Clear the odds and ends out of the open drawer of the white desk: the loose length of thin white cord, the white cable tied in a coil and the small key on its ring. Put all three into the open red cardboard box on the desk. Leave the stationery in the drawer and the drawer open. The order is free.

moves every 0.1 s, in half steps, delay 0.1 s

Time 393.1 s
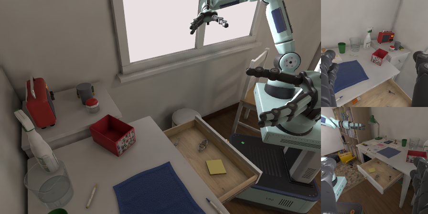C536 R566574532487521403403516517153t500408677i515590678m485590678e658542574 L570576367403519514509475596152t500592677i515409678m485409678e690530421

hold
R500496500 L500496500
R500486500e500486500 L500486500e500486500
R500474500e500472500 L500474500e500472500
R500462500e500462500 L500462500e500462500
R500452500e500458500 L500452500e501460503
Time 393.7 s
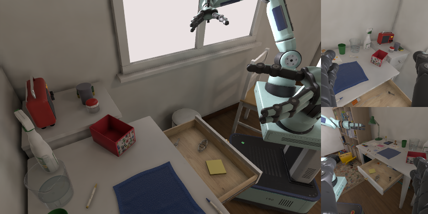C536 R566569532487521403403516517153t500408677i515590678m485590678e658537574 L570571367403519514509475596152t500592677i515409678m485409678e690525421

R500448500e503456499 L500446500e501458503
R500452500e500456500 L500454500e500458500
R500458500e500458500 L500460500e500458500
R500460500e500458500 L500460500e500458500
R500460500e500458500 L500458500e500458500
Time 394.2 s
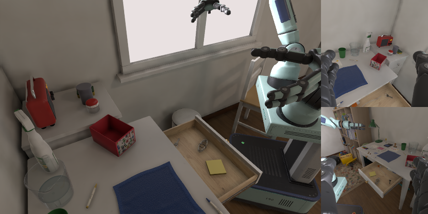C536 R566555532487522403403516517153t500408677i515590678m485590678e659525574 L570557367403519514509475596152t500592677i515409678m485409678e690514422

R500458500e500458500 L500458500e500458500
R500460500e500458500 L500460500e500458500
R500458500e500458500 L500458500e500458500
R500458500e500458500 L500458500e500458500
R500458500e500458500 L500458500e500458500
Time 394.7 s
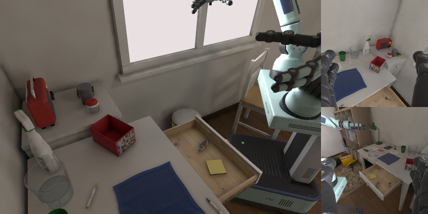C536 R566543532487522403403516517153t500408677i515590678m485590678e658514574 L570546367403519514509475596152t500592677i515409678m485409678e690502422

R500460500e500458500 L500460500e500458500
R500462500e500458500 L500464500e499458497
R500472500e499460502 L500472500e498458495
R500486500e499476502 L500484500e500474496
hold
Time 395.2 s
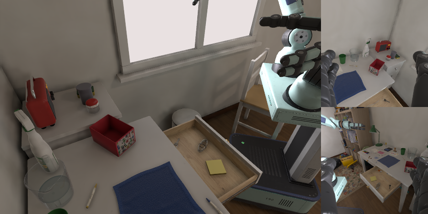C536 R566536532487522403403516517153t500408677i515590678m485590678e658504574 L570539367403519514509475596152t500592677i515409678m485409678e690492421

hold
hold
hold
hold
R500498500 Le494498504
Le483496510
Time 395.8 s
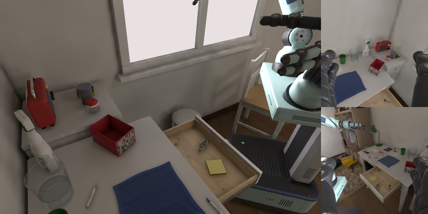C536 R566536532487521403403516517153t500408677i515590678m485590678e658504574 L570539367403519514509475596152t500592677i515409678m485409678e690492421

L500500500e477494515
Le474494516
Le474494516
Le475494514
Le475494514
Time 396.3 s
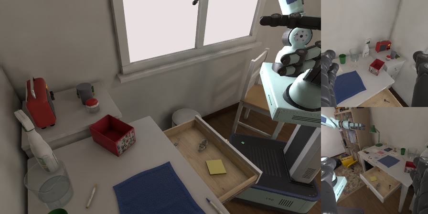C536 R566536532487521403403516517153t500408677i515590678m485590678e658504574 L570539367403519514509475596152t500592677i515409678m485409678e683491425

Le473494513
L502504501t500497500i500503500m500503500
L507516503501500498500t500494500i500506500m500506500e491498507
L513536510501498496500t500491500i500509500m500509500e493500506
L512568518506498491500t500490500i500510500m500510500e493500501
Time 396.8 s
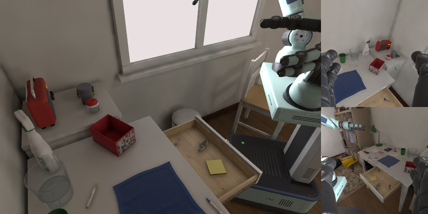C536 R566536532487521403403516517153t500408677i515590678m485590678e658504574 L572543368403521514508474596147t500586677i515416678m485416678e679490428

L506590522509496484500t500490500i500510500m500510500e488498497
L497598523512494475500t500492500i500510500m500510500e478496500
L485594522512492470500t500494500i500510500m500510500e470494501
L470586520513490467500t500494500i500511500m500511500
L457582522514488465500t500494500i500511500m500511500
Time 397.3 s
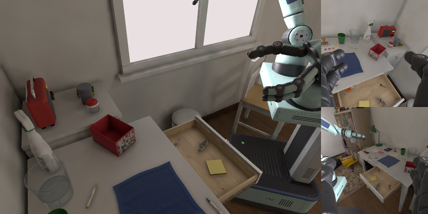C536 R566536532487521403403516517153t500408677i515590678m485590678e658504574 L568570374410543511493462592115t500571677i515434678m485434678e673489427

L450582528514488465500t500493500i500511500m500511500
L447582537511488466500t500493500i500511500m500511500
L447582546510488470500t500492500i500511500m500511500
L451582554509488471500t500491500i500511500m500511500e455500482
L460582557507488471500t500491500i500511500m500511500
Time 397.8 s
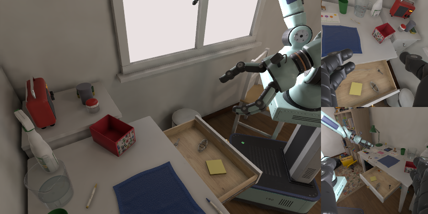C536 R566536532487521403403516517153t500408677i515590678m485590678e658504574 L556591384423564508474458587089t500561677i515449678m485449678e661488422

L466584559507488473500t500491500i500512500m500512500
L473586562507488473500t500491500i500511500m500511500
L481582557506488474500t500491500i500505500m500505500
L491562544505492483500t500490500i500504500m500504500
L497548533503494486500t500490500
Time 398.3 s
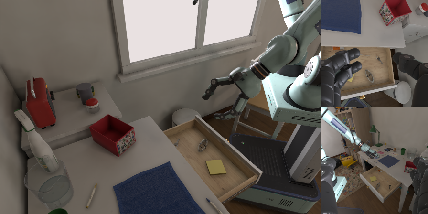C536 R566536532487521403403516517153t500408677i515590678m485590678e658504574 L550612399439579505456461581063t500547677i515462678m485462678e650491407

L502544529503494488500t500498499i500503499m500503499
L500544528503494488500t500485496i500513497m500513497e470520436
L503548529503494486500t500497500i500500499m500500499
L508548529501494486500t500493499i500503499m500503499
L511550532502494484500t500503501i500494501m500494501e459552402
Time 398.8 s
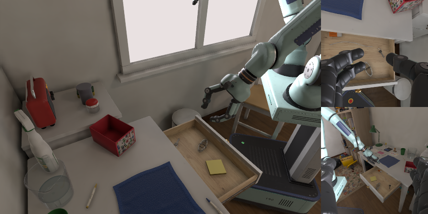C536 R566536532487521403403516517153t500408677i515590678m485590678e658504574 L551625406449586504447465577046t500536676i515468677m485468677e642498386

L515556534502492484500i500496501m500496501
L520566536503492482500
L523570535503490477500
L513574531503488475500
L503576531502486473500e402586459
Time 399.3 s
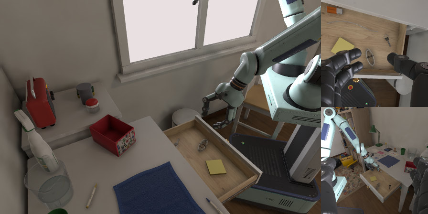C536 R566536532487521403403516517153t500408677i515590678m485590678e658504574 L556644416468595502433475570051t500538676i515464678m485464678e624516367

L494580530501486470500e395592471
L489586528502486468500e395594488
L485592526502484468500e399596500
L487598523498486471500e406602508
L491592516498490478500
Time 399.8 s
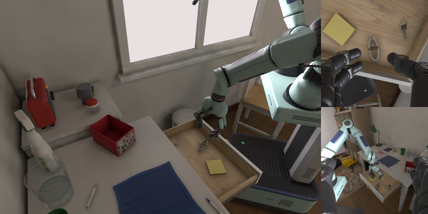C536 R566536532487522403403516517153t500408677i515590678m485590678e658504574 L554667423493600500421494561051t500538676i515464678m485464678e597542364

L494576509499492487500
L496554505500496494500
L499538502
L500524500
L500510500
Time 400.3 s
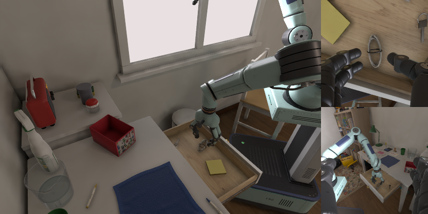C536 R566536532487522403403516517153t500408677i515590678m485590678e658504574 L553681424500600500419500558052t500538676i515464678m485464678e588554366

hold
hold
hold
L502516501e495518496
L506532502e488534497
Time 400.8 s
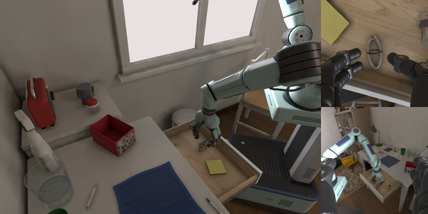C536 R566536532487521403403516517153t500408677i515590678m485590678e658504574 L554684424500600500419500558052t500538676i515464678m485464678e588556365

L504540501
L502536501
L502528501
L502520501
L500510500
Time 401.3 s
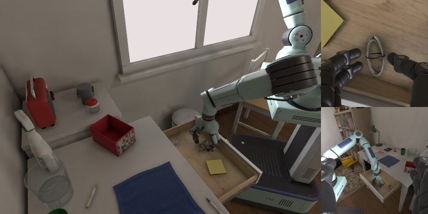C536 R566536532487522403403516517153t500408677i515590678m485590678e658504574 L554691424500600500419500558052t500538676i515464678m485464678e585563365

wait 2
Lt500499500i500501500m500501500
Lt500496500i500504500m500504500
hold
Lt500496500i500504500m500504500
Lt500496500i500504500m500504500
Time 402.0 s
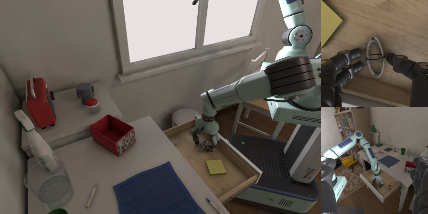C536 R566536532487521403403516517153t500408677i515590678m485590678e658504574 L554691424500600500419500558045t500534676i515467678m485467678e585563365

Lt500496500i500504500m500504500
Lt500496500i500504500m500504500
Lt500496500i500504500m500504500
Lt500496500i500504500m500504500
Lt500501500i500499500m500504500
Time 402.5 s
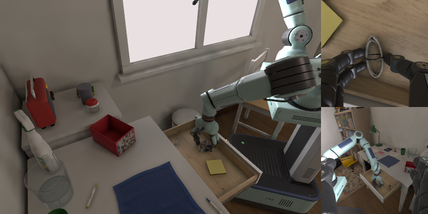C536 R566536532487521403403516517153t500408677i515590678m485590678e658504574 L554691424500600500419500558034t500529676i515473678m485473678e585563365

Lt500499500i500501500m500501500
Lt500494498i500504499m500503499
Lt500488497i500508498m500506498
Li500508498m500507498
Lt500489497i500509498m500508498
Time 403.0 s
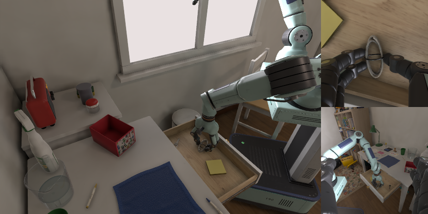C536 R566536532487521403403516517153t500408677i515590678m485590678e658504574 L554691424500600500419500558031t500527676i515473678m485474678e585563365

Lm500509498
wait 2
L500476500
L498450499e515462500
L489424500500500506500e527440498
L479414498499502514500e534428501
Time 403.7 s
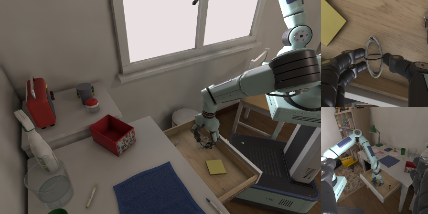C536 R566536532487521403403516517153t500408677i515590678m485590678e658504574 L553682424498600500419498558031t500527676i515473678m485474678e588555365

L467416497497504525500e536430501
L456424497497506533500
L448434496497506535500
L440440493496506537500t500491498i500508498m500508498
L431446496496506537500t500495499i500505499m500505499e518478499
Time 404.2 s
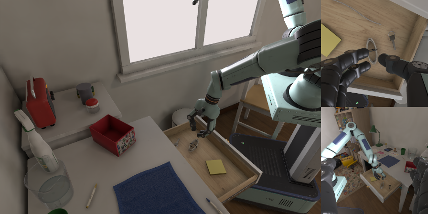C536 R566536532487521403403516517153t500408677i515590678m485590678e658504574 L540662423469595498425477562013t500517673i515481676m485482676e597539366

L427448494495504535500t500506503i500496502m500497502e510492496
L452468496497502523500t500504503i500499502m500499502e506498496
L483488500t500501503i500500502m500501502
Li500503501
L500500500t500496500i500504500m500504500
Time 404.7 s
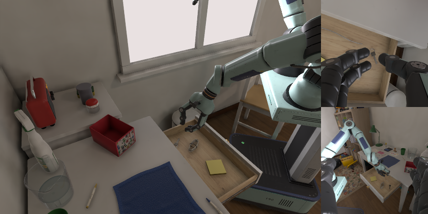C536 R566536532487521403403516517153t500408677i515590678m485590678e658504574 L529655423454589497431467564012t500518677i515483678m485484678e598538366

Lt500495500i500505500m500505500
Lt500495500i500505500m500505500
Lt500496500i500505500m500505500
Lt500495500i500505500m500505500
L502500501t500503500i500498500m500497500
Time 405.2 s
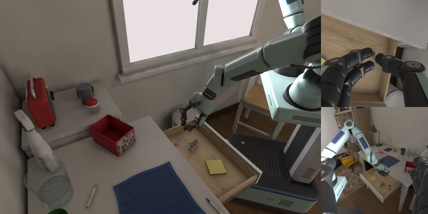C536 R566536532487521403403516517153t500408677i515590678m485590678e658504574 L529655423454589497431467564000t500512676i515489678m485490678e598538366

L514502508497498497500t500507500i500493500m500492500
L526508515492494493500t500511500i500490500m500489500
L537526521487490488500t500511500i500489500m500488500
L540544523483488484500t500511500i500489500m500488500
L539558520479486483500t500511500i500488500m500488500e433538559
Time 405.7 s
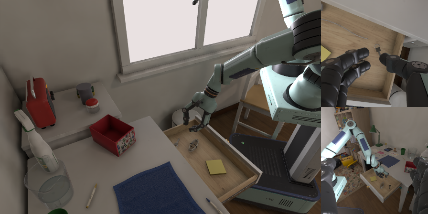C536 R566536532487522403403516517153t500408677i515590678m485590678e658504574 L537660426462591487425477562026t500525676i515477678m485477678e591539373

L534564518477486482500t500512500i500488500m500488500e429548564
L525564514479486483500t500510500i500490500m500491500e435552565
L514558508482488486500t500506500m500494500e447548558
L507550503487492490500e461540543
L501538498491494494500e475530525
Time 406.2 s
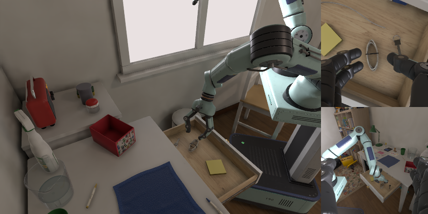C536 R566536532487522403403516517153t500408677i515590678m485590678e658504574 L543677429477591467417499555052t500538677i515464678m485464678e576552388

L501520498e488520508
L500506500
hold
hold
L500518496
L502534490
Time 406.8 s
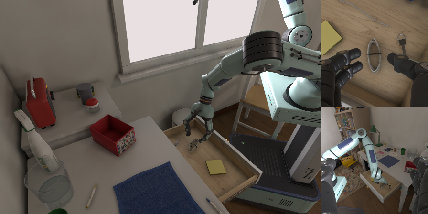C536 R566536532487521403403516517153t500408677i515590678m485590678e658504574 L543679428478591466416500555052t500538677i515464678m485463678e574555389

L501542487
L497540490
L498532495e493532491
L499522497e495522496
L501510498e498508499
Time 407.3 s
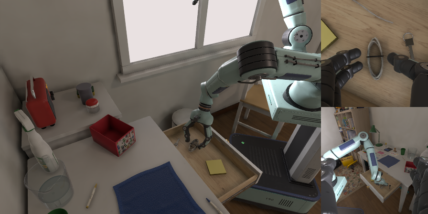C536 R566536532487521403403516517153t500408677i515590678m485590678e658504574 L543689426478591466416500554052t500538677i515464678m485463678e572563388

Le500500500
L500500500
hold
Lt500498500i500502500m500502500
Lt500495500i500505500m500505500
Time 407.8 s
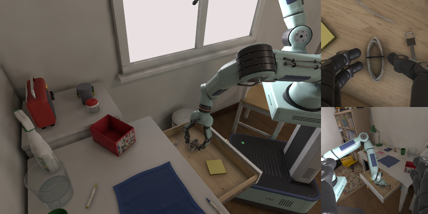C536 R566536532487521403403516517153t500408677i515590678m485590678e658504574 L543690426478591466416500555050t500537677i515464678m485464678e572563388

hold
Lt500495500i500505500m500505500
Lt500495500i500505500m500505500
Lt500495500i500505500m500505500
Lt500495500i500505500m500505500
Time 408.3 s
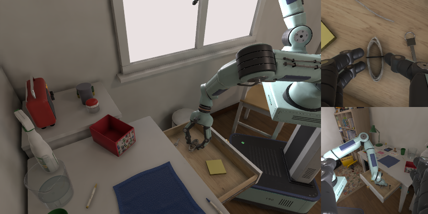C536 R566536532487521403403516517153t500408677i515590678m485590678e658504574 L543690426478591466416500555034t500529677i515472678m485472678e572563388

Lt500495500i500505500m500505500
Lt500498500i500501500m500501500
Lt500494498i500504499m500504499
Lt500490496i500507497m500507497
Lt500488496i500509497m500509497
Lt500488496i500510497m500510497
hold
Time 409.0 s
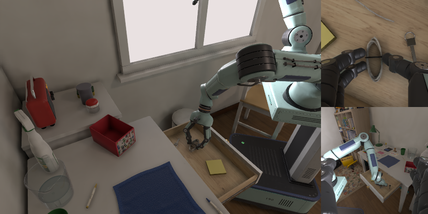C536 R566536532487521403403516517153t500408677i515590678m485590678e658504574 L543690426478591466416500555031t500527676i515473678m485473678e572563388

hold
L503478503
L503452508
L498426510500502504500e521442496
L488414508503504510500e530434490
L468412504503508519500e535432488
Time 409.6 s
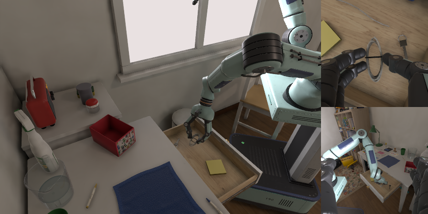C536 R566536532487521403403516517153t500408677i515590678m485590678e658504574 L542676427474591467417496556031t500527676i515473678m485473678e576552388

L450416502503512525500e535442482
L435424496503514529500e533458477
L425432494503514529500e529468475
L418438491504512527500e527478476
L414444489503512525500e520490476
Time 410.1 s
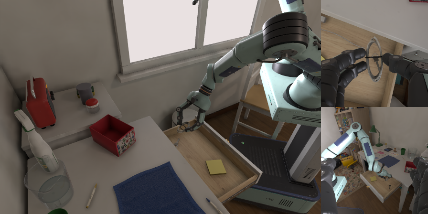C536 R566536532487521403403516517153t500408677i515590678m485590678e658504574 L523656427449582474428475564031t500527676i515474678m485473678e584541382

L411450490502512522500e514500475
L408454489503512520500
L406456488504512517500
L406458486503510514500
L405462486502510512500e499516487
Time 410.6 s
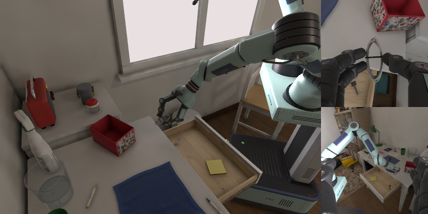C536 R566536532487521403403516517153t500408677i515590678m485590678e658504574 L498643424434573482440463570031t500527676i515474678m485473678e587541378

L402466487503510508500e494522489
L400468486503510503500e488522497
L400470486504510501500e483524504
L398472485503510499500e477530510
L400476486504510495500e472536517
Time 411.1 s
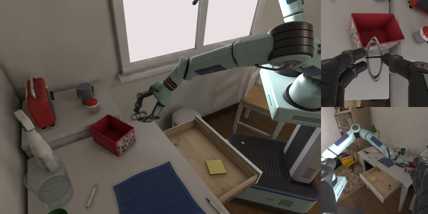C536 R566536532487521403403516517153t500408677i515590678m485590678e658504574 L469634420432572490447460575031t500527676i515473678m485473678e583547378

L408480489504508495500e468542520
L415484487502508494500e465550523
L422490490503506493500e462554530
L428496491502504494500e465556533
L434500493501504496500
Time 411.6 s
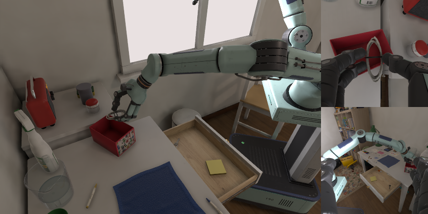C536 R566536532487522403403516517153t500408677i515590678m485590678e658504574 L449631417436577496449461577031t500527676i515474678m485473678e574561385

L445506493501504496500
L457516494
L472518495
L487510499
hold
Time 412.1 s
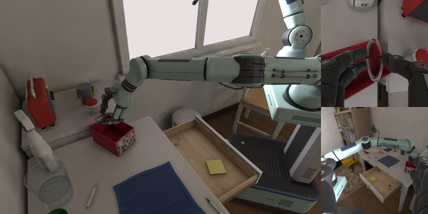C536 R566536532487522403403516517153t500408677i515590678m485590678e658504574 L439634416437578497449462577031t500527676i515474678m485473678e568571393

hold
hold
L502518501
L504538501500498500500
L504554501
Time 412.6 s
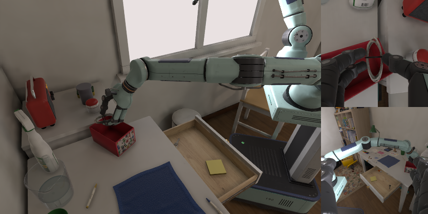C536 R566536532487521403403516517153t500408677i515590678m485590678e658504574 L440638416437578497449462577031t500527676i515474678m485473678e568573393

L502556501
L502558501
L502556501
L501550503
L500538500
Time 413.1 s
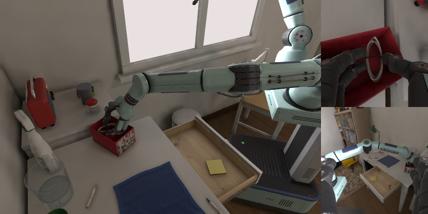C536 R566536532487521403403516517153t500408677i515590678m485590678e658504574 L440653416437578497449462577031t500527676i515474678m485473678e567580393

L500532500
L500526500
L500514500
L500504500
hold
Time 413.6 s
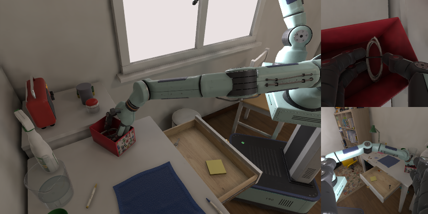C536 R566536532487521403403516517153t500408677i515590678m485590678e658504574 L440659416437578497449462577031t500527676i515473678m485473678e566583394

hold
Lt500491497i500507498m500507498
Lt500497499i500503499m500502499
Lt500501500i500499500m500499500
hold
Lt500501500i500499500m500499500
Li500499500m500499500
Lt500503500i500497500m500497500
Lt500506500i500495500m500495500
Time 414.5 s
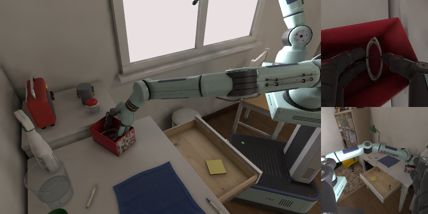C536 R566536532487521403403516517153t500408677i515590678m485590678e658504574 L440659416437578497449462577036t500530676i515471678m485471678e566583394

Lt500505500m500496500
hold
L500498500
L500484500
L500466500
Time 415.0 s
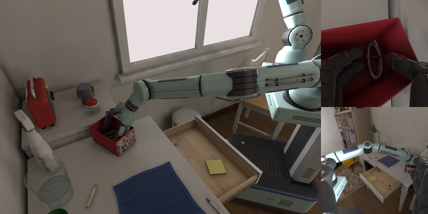C536 R566536532487521403403516517153t500408677i515590678m485590678e658504574 L440657416437578497449462577045t500535676i515467678m485467678e566582394

L502448501
L502438501
L500432500
L500430500
L507432499
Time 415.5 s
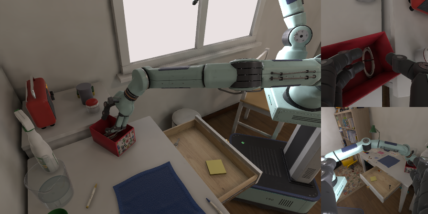C536 R566536532487521403403516517153t500408677i515590678m485590678e658504574 L440639416437578497449462577045t500535676i515467678m485467678e568573393

L519436495
L543456489e527452455
L563480487
L563496487
L551502490
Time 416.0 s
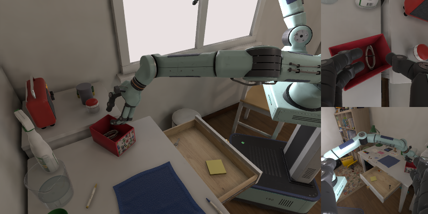C536 R566536532487521403403516517153t500408677i515590678m485590678e658504574 L452631413437577497449462577045t500535676i515467678m485467678e576560382

L530504495
hold
hold
hold
L500500500
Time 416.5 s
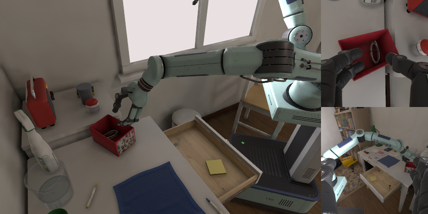C536 R566536532487521403403516517153t500408677i515590678m485590678e658504574 L455632413437578497449462577045t500535676i515467678m485467678e578557379

Lt500506502i500494502m500494502
Lt500523506i500478505m500477505
Lt500540504i500461503m500461503
Lt500545499i500458499m500458499
Lt500536494i500464495m500464495
hold
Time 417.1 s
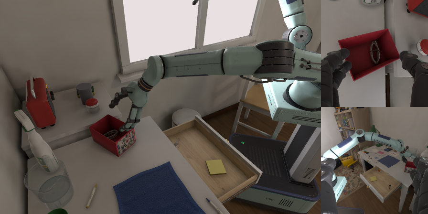C536 R566536532487521403403516517153t500408677i515590678m485590678e658504574 L455632413437578497449462577133t500579681i515424682m485424682e578557379

hold
hold
L516500502t500499500i500501500m500501500
L534500507502498501500t500495500i500504500m500504500
L546500508503496499500t500492500i500508500m500508500
